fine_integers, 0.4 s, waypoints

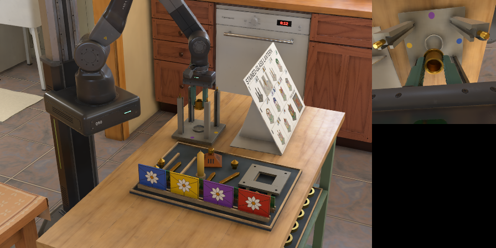R 370 242 130, 0 0 -100, -91 -42 0, 31. Base. Camera 1669 -991 958, -66 59 -46, 67 74 -1
36964,24245,12958,26459,-16858,-20,3081,0,0,0

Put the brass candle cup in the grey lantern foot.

37044,24220,5741,26424,-16853,-11,0,2,-15,-1
